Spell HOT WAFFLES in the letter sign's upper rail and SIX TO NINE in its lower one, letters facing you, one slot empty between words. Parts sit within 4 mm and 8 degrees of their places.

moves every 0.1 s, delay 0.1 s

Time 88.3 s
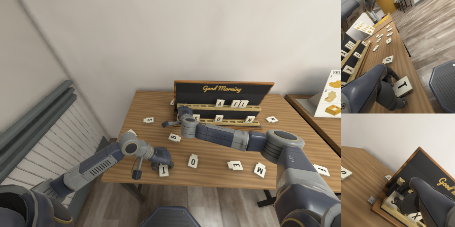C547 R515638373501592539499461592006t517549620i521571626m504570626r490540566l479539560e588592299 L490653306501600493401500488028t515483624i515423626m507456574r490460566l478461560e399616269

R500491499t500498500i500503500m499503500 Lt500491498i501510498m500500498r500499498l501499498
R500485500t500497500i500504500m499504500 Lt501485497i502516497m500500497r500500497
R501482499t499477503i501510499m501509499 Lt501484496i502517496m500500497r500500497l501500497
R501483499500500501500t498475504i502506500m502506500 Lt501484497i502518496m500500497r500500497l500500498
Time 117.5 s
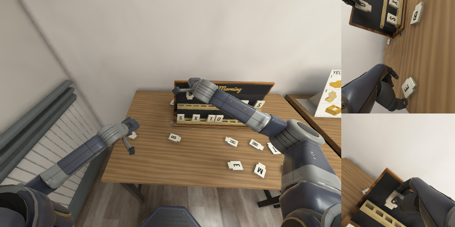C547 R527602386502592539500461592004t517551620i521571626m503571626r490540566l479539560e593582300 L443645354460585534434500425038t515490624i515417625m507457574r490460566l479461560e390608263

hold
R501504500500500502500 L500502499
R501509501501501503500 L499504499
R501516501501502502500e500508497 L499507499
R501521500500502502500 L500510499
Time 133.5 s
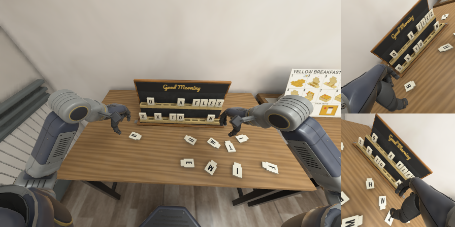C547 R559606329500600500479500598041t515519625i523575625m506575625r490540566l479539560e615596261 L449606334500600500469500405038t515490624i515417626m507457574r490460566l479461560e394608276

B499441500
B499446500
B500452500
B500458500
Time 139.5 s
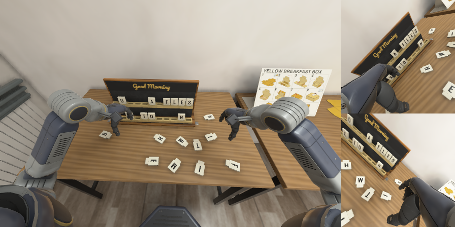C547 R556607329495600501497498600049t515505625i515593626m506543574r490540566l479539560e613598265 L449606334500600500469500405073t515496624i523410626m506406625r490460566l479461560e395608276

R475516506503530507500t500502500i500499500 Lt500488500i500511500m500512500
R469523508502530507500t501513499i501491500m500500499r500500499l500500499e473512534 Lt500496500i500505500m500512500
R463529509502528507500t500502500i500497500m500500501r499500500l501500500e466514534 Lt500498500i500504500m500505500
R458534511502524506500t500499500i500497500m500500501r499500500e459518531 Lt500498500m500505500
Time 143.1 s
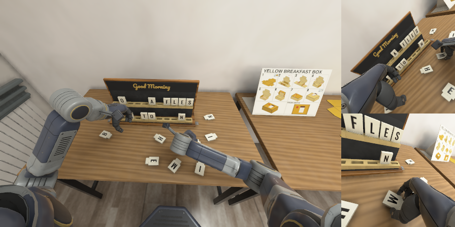C547 R517653341482597517570501571023t516520623i515572624m506544570r490540562l479539556e578618284 L450606335503600498473499404042t515482624i523424625m506425625r490460567l479461559e396607278

Ri502485497m500500497r500500497l500500498 L512503506492486491500e501492511
Rm500500497r500501497l500500498 L515504508490482489500e499488513
Rm500500497l500500498 L517506509487478487500e500487514
L519508510486476486500e506494514
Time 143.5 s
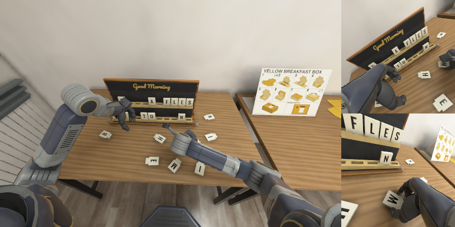C547 R517653341482597517570500571023t516520624i516572625m506544566r490541558l479539553e578618284 L457607338519597486496487401042t515482624i523424625m506425625r490460567l479461559e396603284

Rt500516497m500501498r499501498l500501499 L519508511486474485500e512502513
R501498499 L520509510485474485500e509500512
R500491499 L520509509485474485500e509501509
R499483500502498500500t501513497i501487497m500501499r500502499l500501499 L519509509486474485500e514508507
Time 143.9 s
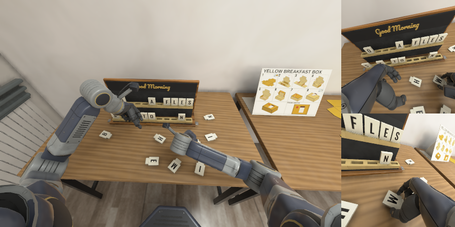C547 R517652341483597516570501571023t515520624i516572625m506545564r490541557l479540552e578617285 L466611342548585478528462412042t515482624i523424625m506425625r490460567l479461559e401603289

R497474500507490501500t501508499i500493499e512491504 L519510508486474484500e517513504
R494467501512481502500t501506499i500494499e523488500 L520510508485474485500
R487465503516474503500e527486496 L519508507486476486500
R480466506517470503500t501507499i501493499e527485496 L517508506488478487500
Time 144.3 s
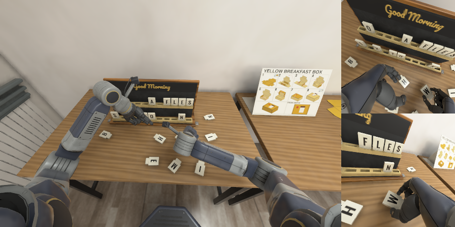C547 R514640342476594525554491583024t515520624i515572625m506545563r490543556l478541551e586612285 L476615347573566485546435439042t515482624i523424625m506425625r490460567l479461559e408609290

R474465509516473502500t500509498i501491498e518484503 L515507505491482490500
R470466510513479502500t500511498i501489498e506484511 L514506504492486492500
R473474509508486502500t501513498i502488498e498487514 L514505502494490494500
R481483506504492502500t501515497i502486497 L516505500497493496500
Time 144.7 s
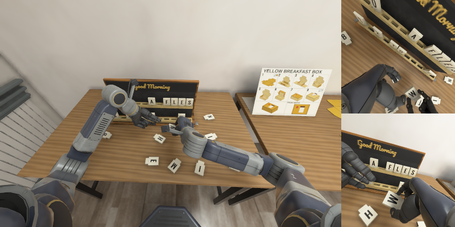C547 R502625347463587533521473594024t515520624i515572625m506545563r490543556l478541551e590606289 L483618350585553496548421462042t515482624i523424625m506425625r490460567l479461559e413614290

R491491502t501513498i502488498l500501500 L517504498499496498500
Rt500507499i500493499 L517503497
R500499499501500500500t500506499i500494499 L513502497
L508502498500500500500
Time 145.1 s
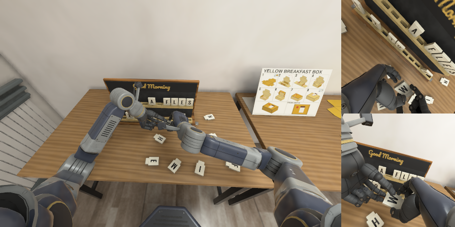C547 R498622348461586533517471594024t515520624i515573625m506545563r490543556l478542551e589605290 L490620349586550500547419466042t515482624i523424625m506425625r490460567l479461559e417615291

Rt501506499r500500501l501499500
Rm500499501
L500499499
hold
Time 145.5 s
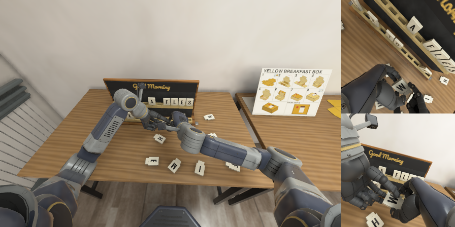C547 R498622348461586534517471594024t515520624i515573625m506545564r490543557l478541551e589605290 L492620349586550500547419466042t515482624i523424625m506425625r490460567l479461559e417615291

Lt501495500i498507500m498508500
Lt501484501i498509500
Lt502478498i498508500
Lt503476496
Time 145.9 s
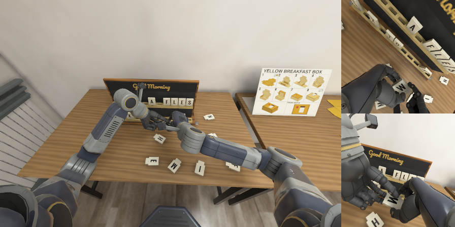C547 R498622348461586534517471594024t515520624i515572625m506545564r490543557l478541551e589605290 L492620349586550500547419466020t516468624i521432625m504432625r490460567l479461559e417615291

Lt503482496
Li500502500
Lt501491497i500503500
Lt501488495i500505500
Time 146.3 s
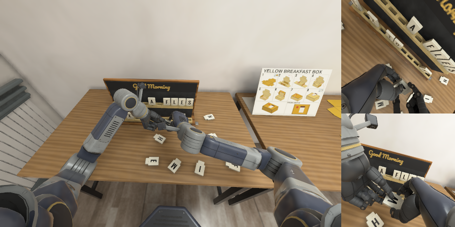C547 R498622348461585534517471594024t516520624i515572625m506545564r490543557l478541551e589605290 L492620349586550500547419466006t518453622i521432626m504432625r490460567l479461559e417615291

Lt501485493i500507499m500502500
Lt501483491i500510498m500504499
Lt501482491i500512497m500506499
Rt499506499 Lt500482490m500508498
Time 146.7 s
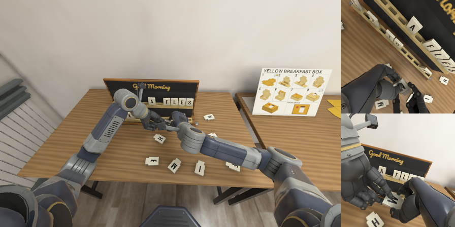C547 R498622348461585534517471594024t516520624i515572625m506545564r490543557l478541551e589605290 L492620349586550500547419466004t518450621i521431627m504431626r490460567l479461559e417615291

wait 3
L499499499
hold
hold
R501499499t500505499i501495499
Rt500502500i500498500 L499498499
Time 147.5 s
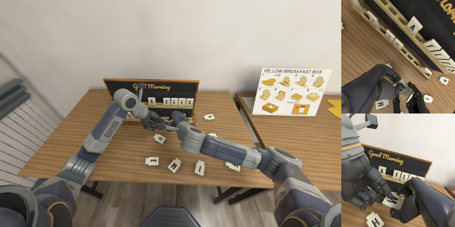C547 R498622348461585534517471594024t515520624i515572625m506545564r490543557l478541551e589605290 L492620349586550500547419466004t518450621i522431627m504431626r490460567l479461559e417615291

R501498499t500499500i500501500
R501497499t500498500i500502500 L499497500
R501494498t500497500i500503500 L496497500
R501491497t500496500i500504500 L493497499
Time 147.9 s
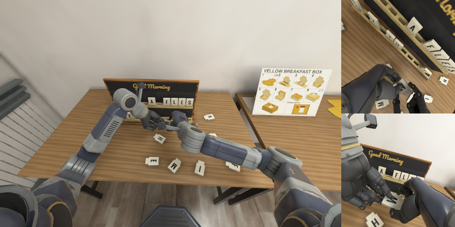C547 R498621348461586534517471594027t516518624i515574625m506545564r490543557l478541551e589605290 L491619349586550500547419466004t518450621i522431627m504431626r490460567l479461559e417615291

R501488495t500493500i500508500m500499505r500498504l500500503 L490496500
R502486494t499494500m500499507r500499504l500499503 L487496501500501500500
R501488494499500497500m500499507r500498506l500500504e498490509 L488496503502503502500
R499491494497500494500m500500505r500500503l501499504e494486515 L490495505505505505500
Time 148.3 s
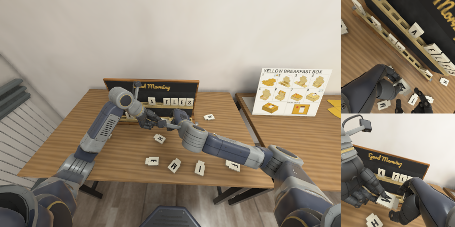C547 R499616347461586534517471594037t515511624i515582625m506543570r490542560l478541554e589602292 L486618350586551499547419465004t518450621i522431627m504431626r490460567l479461559e415614291

R497495494496500491500i500501500m500500503r500500502l500500503e488485518 L491493509508508509500
R494499494495499487500r500500502e481484521 L490490513510511512500
R491502492493499484500m500500501l500500502e473481525 L488487517514514516500
R488505489491500481500e466480526 L486486521517517519500
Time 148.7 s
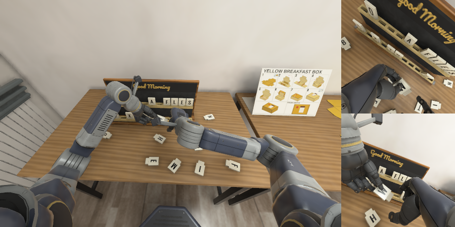C547 R498615344476593527512475596038t515510624i515583625m506543573r490541564l478540557e581595302 L481615355577564495552433448004t518450621i522431627m504431626r490460567l479461559e411606296

R486507485491500480500r500499501e460482523 L485484523518519521500
R484510482492499481500r500499501l501499501e458485518 L484483523519520522500
R482514480493499482500 L484484522520521522500e489474508
R481516478493499483500 L484484522520521523500e487476504
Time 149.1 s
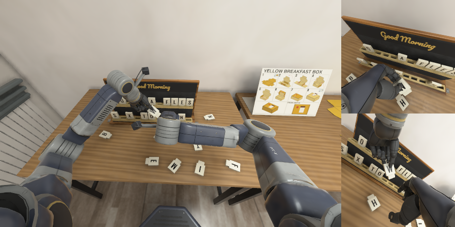C547 R492619337504599514506486599038t515510624i515583625m506543574r490540566l479539559e563588310 L473609366550586497548469418004t518450620i522431627m504431626r490460567l479461559e407594301

R480519476493499484500 L484484522520520523500e488480501
R479522475494500486500 L485485522520520522500e488485498
R479524474495500489500 L486486520518519520500e488489495
R480525473496500491500 L487488518516517518500e488491494
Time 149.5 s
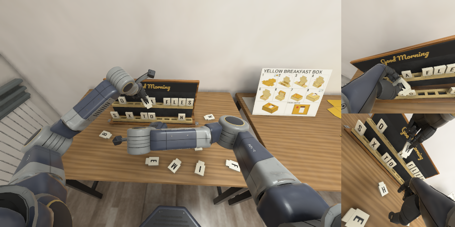C547 R484629326527596504503495600038t515510624i515583625m506543574r490540566l479539560e544589310 L465603377520597514522509403004t518450620i522431627m504431626r490460567l479461559e401586301

R483525476497500493500 L490492516514514515500
R486523480498500495500 L492495516511511512500
R490521486499499497500 L495499517507507508500
R493520490499499499500 L499503517504504504500
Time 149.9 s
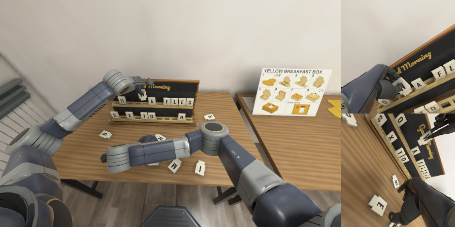C547 R477639317537593500502499600038t515510624i515583625m506543574r490540566l479539560e533593306 L460600386503595530499530405003t518449620i522431627m504431626r490460567l479461559e399584299

R497514494 L501504512
R500507498 L501503507501500500500
R500503499500500500500 L501501502
L501500499
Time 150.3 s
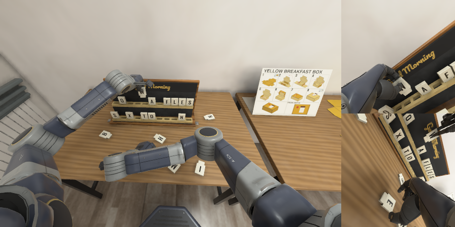C547 R475645315537593499502500600038t515510624i515583625m506543574r490540566l479539560e531595305 L459602391502595532496532405003t518449620i522431627m504431626r490460567l479461559e400585300

hold
hold
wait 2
L502499499
hold
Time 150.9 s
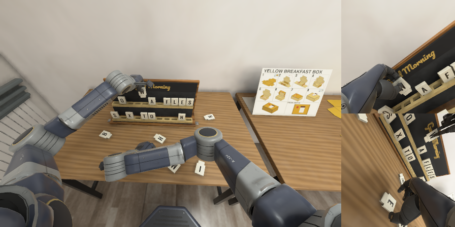C547 R475645315538593499502500600038t515510624i515583625m506543574r490540566l479539560e531595305 L459602391502595532496532405003t518449620i522431627m504431626r490460567l479461559e400585300

L502499499
hold
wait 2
R501502498 L501503499502502501500
R501505498 L502508499504504502500
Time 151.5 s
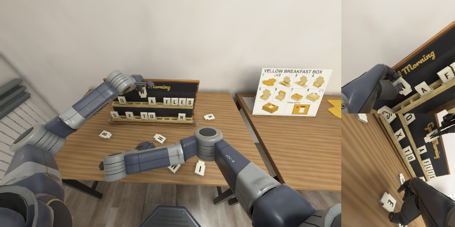C547 R475645315538593499502500600038t515510624i515583625m506543574r490540566l479539560e531596305 L460602391502594533495533406003t518449620i522431627m504431626r490460567l479461559e400586300

R501508498 L501516499503503502500e498508494
R501510499 L501522499502502502500
R501510499 L501523500502502501500
R501509499 L501522499
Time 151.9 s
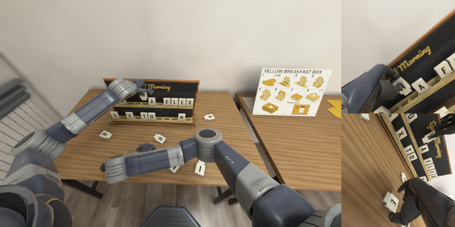C547 R475649315538593499502500600038t515510624i515583625m506543574r490540566l479539560e532598304 L460610392501593537490536407003t518449620i522431627m504431626r490460567l479461559e399591297

R501508499 L501518499
R501507499 L501514499
R501504499 L501512499
R501502499 L501510499e501503499
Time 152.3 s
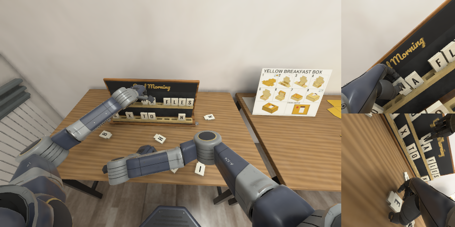C547 R475653314538593499502500600038t515510624i515583625m506543574r490540566l479539560e532599303 L460618392501593537490537408003t518449620i522431627m504431626r490460567l479461559e400595294

R501501499 L501505498
hold
L501499499
hold
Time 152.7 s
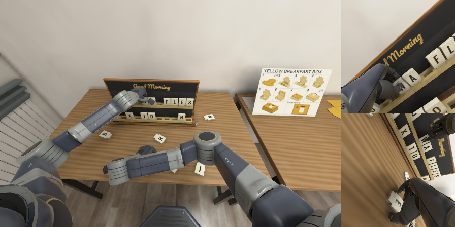C547 R475653315538593499502500600038t515510624i515583625m506543574r490540566l479539560e532599303 L460621392501593537490537408003t518449620i522431627m504431626r490460567l479461559e400596294

Rt500504500i500496500 Lt498500499i499503499m500501499
Rt500512500i500488500 Lt499500500i500501500m500501500
L501498499t500501500i500499500m500499500
Rt501503500i501497500 L501497499t500501500i500498500m500498500
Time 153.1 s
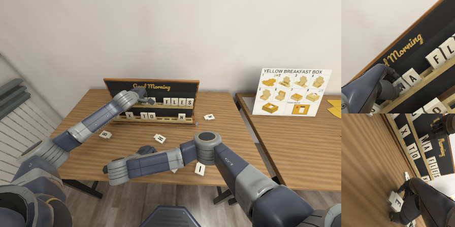C547 R475653315538593499502500600029t514516624i514577626m506543574r490540566l479539560e532599303 L460620392501593537490537408006t517451621i521430627m503430626r490460567l479461559e400596294

Rt502509499i502490499m500500498r500500498l500500498 L501496499t500502500i500497500m500497500
Rt502516497i502484497m500500497r500500497 L501491499t500503500i500496500m500496500
Rt502517497i502483496m500500497r500500497l501500497 L501486499t499522503i501491499m501490499
Rt501516497i502482496m500500497r500500497 L501483499t498525503i501495499m502493499
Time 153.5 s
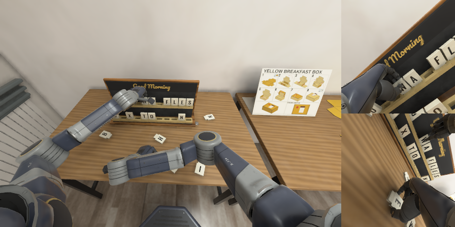C547 R475653315538593500502500600022t515522624i515574625m506543571r490540563l479539558e532599303 L460618392501593537490537408014t517455621i522425627m503426626r490460567l479461559e400594295

Rm500500497r500500497l501501498 L502483498t498521502i502500499m502498499
Rm500500497r500500497l500500498 L506488494499500500500t499511501m502504500
R501499498t502516496m500500497r500500497l500500498e500496502 L511495490497501500500i501503500m501504500
R502492498 L518499485496502500500t500503500
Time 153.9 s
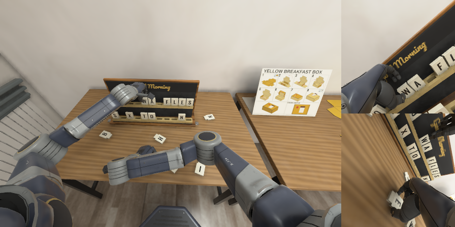C547 R475653315538593499502500600022t514521624i515573625m506543568r490540560l479540555e532598303 L462612390501593536490536407041t515480624i524423626m506423625r490460567l479461559e400591297

R502483500500499500500t502514497i502486497m500500497r500501498l500501498 L523501480494502500500e505494508
R504476503500495498500t500508499i501491499r500501498l500501498 L529502474490502500500t500501500
R507474506500490495500t500507499i501492499m500501498 L533502471487503499500
R510476510500483492500i501492499r499501499l500501499 L536502470483505499500
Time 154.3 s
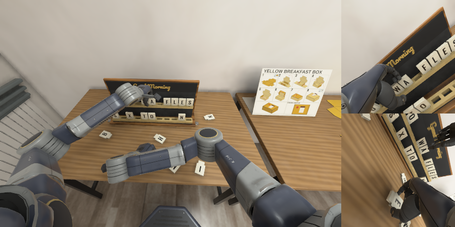C547 R476645316540592501496500600022t515521624i515573625m506543564r491541557l479540552e534594306 L473613380503597524486524404042t515482624i524425626m506424625r490460567l479461559e404589301

R514479514500477490500m500501499r499502499e519477514 L535503471480506499500e519487520
R518479517499471488500e528473516 L533503474478507499500
R521479519499467486500e535471515 L530502476476507498500
R522480520500465485500t501508499e540470512 L527502479473508498500
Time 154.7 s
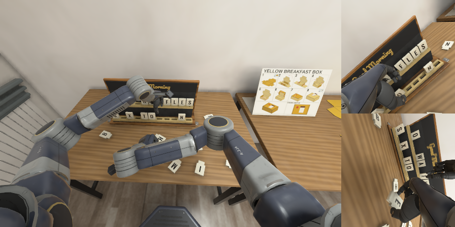C547 R483635323551584519459505591023t515521624i515573625m506545563r490542556l478541552e545582313 L487615367505600493477494403042t515482624i524425626m506424625r490460567l479461559e413584309

R522482521500465485500t501510498i501489498e542469508 L524503482471509498500
R523484520499466485500t501512498i501488498 L521503485470509498500
R523486519499467485500t501514497i502486497 L518504487471509498500
R520489517500471487500t501516497i502485497 L514503490475508498500
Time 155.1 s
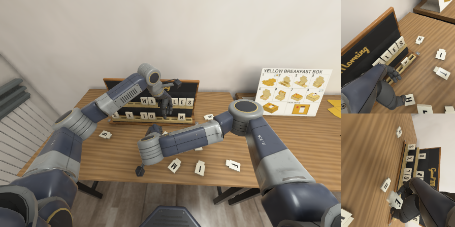C547 R493627334552572546421520558023t515521624i515573625m506545563r490542556l478541552e564569314 L497616358504586449464454419042t515482624i524425626m506424625r490460567l479461559e428581316

R516491513500477490500t501517496i502483496r500501499e531480494 L510503491479506498500
R510494508500484493500e521483496 L505504489484504499500
R505497505500491496500t501511498i501488498l500501499 L501506486489503500500
R502498502500496499500t500507499i500493499 L499507485
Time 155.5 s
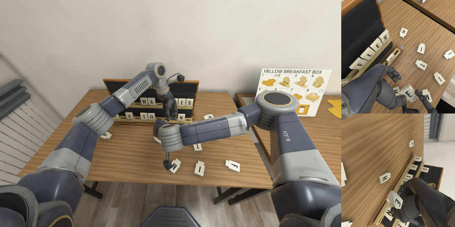C547 R498624339544565561410532531022t515521624i515573625m506545563r490543556l478541551e573562312 L500617352500567426457433439042t515482624i524425626m506424625r490460567l479461559e436580318

R501498500500499500500 L498506485499500500500
Rr500500501l501499501 L497505487
L498503491
hold
